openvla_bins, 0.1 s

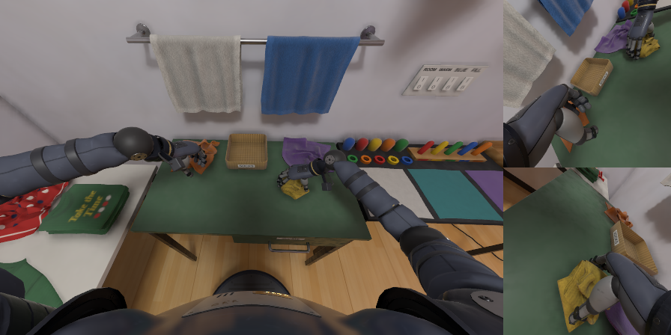R 182 86 743, 0 62 79, -97 -19 15, 96, tips 15 -12 123, 21 106 124, 4 107 126, -13 107 122, -28 104 102. L -189 3 573, 0 61 79, -53 67 -52, 36, tips 15 -21 124, 21 -72 125, 4 -73 125, -13 -72 122, -28 -75 110. Base. Head 0 52. Camera 1457, 0 -62 -79

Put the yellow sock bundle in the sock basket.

129 128 129 128 128 128 239 127 138 129 128 122 129 128 121 127 128 121 128 128 124 130 128 128 128 128 128 128 96 128 128 128 128 128 128 128 128 128 128 128 128 128 128 128 128 128 128 128 128
